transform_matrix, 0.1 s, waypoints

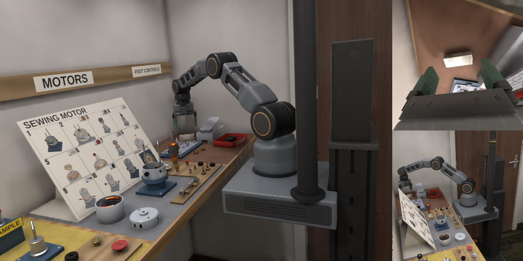R 560 -298 932, 0 0 -100, -90 -44 0, 88. Base. Camera -159 949 1230, 46 -86 -23, -89 -45 -10
matrix: 0.440 -0.898 0.002 0.560 -0.898 -0.440 -0.004 -0.298 0.004 0.000 -1.000 0.932; gripper: 0.088
base: 0.000 0.000 0.000

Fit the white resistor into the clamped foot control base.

matrix: 0.441 -0.898 0.002 0.559 -0.898 -0.441 -0.004 -0.295 0.005 0.000 -1.000 0.924; gripper: 0.085
